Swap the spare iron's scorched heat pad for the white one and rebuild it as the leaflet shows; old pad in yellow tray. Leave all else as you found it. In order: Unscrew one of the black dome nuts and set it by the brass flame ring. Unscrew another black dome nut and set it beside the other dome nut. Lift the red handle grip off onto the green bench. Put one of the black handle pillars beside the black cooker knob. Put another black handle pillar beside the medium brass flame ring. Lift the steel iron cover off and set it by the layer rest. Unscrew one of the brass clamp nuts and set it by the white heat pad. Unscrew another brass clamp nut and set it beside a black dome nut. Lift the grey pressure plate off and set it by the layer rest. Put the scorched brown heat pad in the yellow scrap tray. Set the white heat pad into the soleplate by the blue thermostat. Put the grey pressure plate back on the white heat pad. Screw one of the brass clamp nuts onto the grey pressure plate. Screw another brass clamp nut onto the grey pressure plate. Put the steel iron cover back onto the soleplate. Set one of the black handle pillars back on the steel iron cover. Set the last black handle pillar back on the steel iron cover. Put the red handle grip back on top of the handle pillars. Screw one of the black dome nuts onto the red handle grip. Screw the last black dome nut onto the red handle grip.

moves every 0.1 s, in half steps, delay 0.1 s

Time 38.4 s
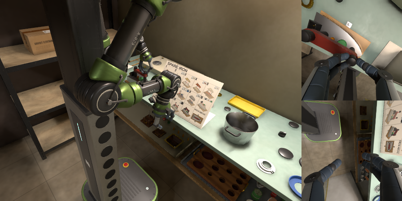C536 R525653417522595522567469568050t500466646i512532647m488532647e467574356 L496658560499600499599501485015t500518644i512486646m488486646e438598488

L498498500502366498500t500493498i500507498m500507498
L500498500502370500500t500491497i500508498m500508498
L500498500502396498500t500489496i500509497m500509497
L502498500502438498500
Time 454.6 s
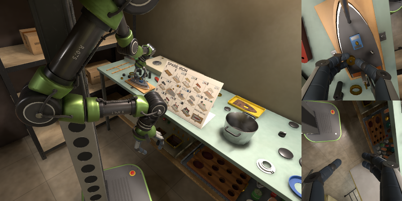C536 R509656378529595511589469534050t500466646i512532647m488532647e431577347 L487680579501600500405501469013t500516645i512487646m488485646e470593510

Lt500491497i500509497m500508497
Lt500490496
Lt500492497i500507497m500507497
Lt500498499i500503499m500502499
L500498498500496500500t500501500i500499500m500499500
L500498498500472500500t500503500i500498500m500498500
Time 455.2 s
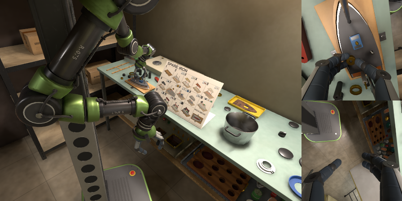C536 R509656378529595511589469534050t500466646i512532647m488532647e431577347 L486680579501600500405501469014t500516645i512486646m488484646e470593511

L500498498500446500500i500498500m500498500
L500498498500426500500
L500498498500424500500t500498501i500504500m500504500
L500498498500446500500
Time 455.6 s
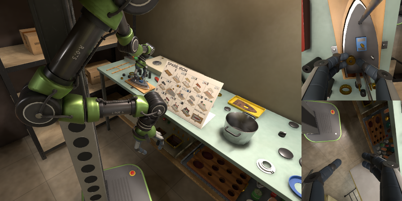C536 R509656378529595511589469534050t500466646i512532647m488532647e431577347 L487680579500600501423501436018t500518645i512485646m488482646e471591516

Lt500497501i500499500
Lt500499500i500501500m500501500
L498498498500504498500t500495497i500505498m500504498
L498498498500528498500t500491496i500509497m500507497
